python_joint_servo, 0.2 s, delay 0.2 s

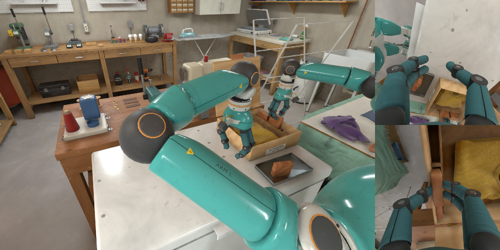R joints 129 71 -89 81 -72 92 129, 589 -261 944, 0 2 -100, 3 100 2, 14, tips 0 -16 145, 12 15 147, -12 15 146. L joints 151 78 -87 120 -54 93 92, 383 160 1030, 0 -1 -100, 95 30 -1, 34, tips 0 26 146, 12 -25 146, -12 -25 147. Torso joints 356. Base. Camera -3 492 1424, 77 -35 -53, -42 -91 0
right.servo_j([2.258, 1.237, -1.546, 1.412, -1.255, 1.602, 2.259])
right.gripper.move(0.014)
right.move_thumb(0.000, -0.016, 0.145)
right.move_index(0.012, 0.015, 0.147)
right.move_middle(-0.012, 0.015, 0.146)
left.servo_j([2.634, 1.363, -1.520, 2.101, -0.947, 1.630, 1.602])
left.gripper.move(0.034)
left.move_thumb(0.000, 0.026, 0.146)
left.move_index(0.012, -0.025, 0.146)
left.move_middle(-0.012, -0.025, 0.147)
torso.move(0.356)
base.move(0.000, 0.000, 0.000)

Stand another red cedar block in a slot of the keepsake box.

right.servo_j([2.254, 1.237, -1.547, 1.415, -1.257, 1.598, 2.260])
right.gripper.move(0.000)
right.move_thumb(0.000, -0.010, 0.143)
right.move_index(0.012, 0.010, 0.145)
right.move_middle(-0.012, 0.010, 0.144)
left.move_index(0.012, -0.026, 0.147)
